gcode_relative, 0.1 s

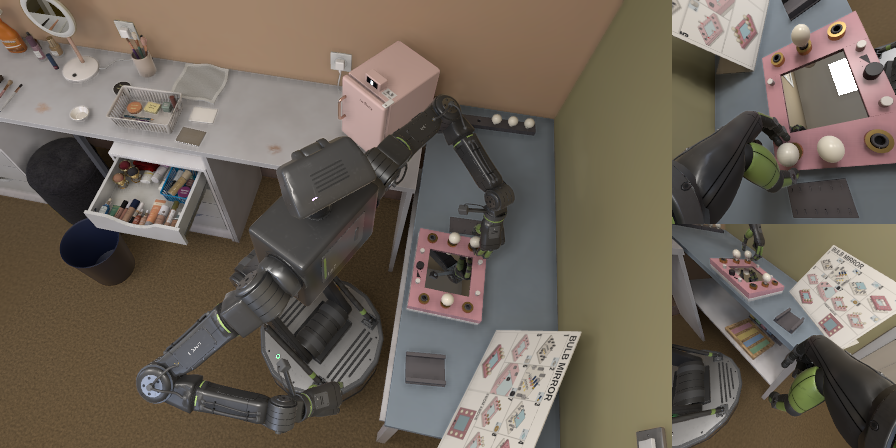R 236 -243 119, -18 20 -96, 65 76 3, 26, tips 15 18 124, 15 75 126, 6 43 74, -10 40 66, -21 39 59. L 323 416 84, -27 24 -93, -68 63 37, 43, tips 15 -17 124, 24 -76 125, 6 -76 125, -10 -40 64, -22 -39 58. Base. Camera 406 -414 1441, -31 38 -87, 78 62 0

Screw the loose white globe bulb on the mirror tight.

T1 G91 G1 X0.0 Y0.0 Z0.0 A0.0 B0.0 C0.0 S26.2
T2 G91 G1 X0.6 Y0.4 Z0.9 A0.0 B0.1 C11.1 S43.3
T2 M100 (ring) 0.1 0.1 2.0
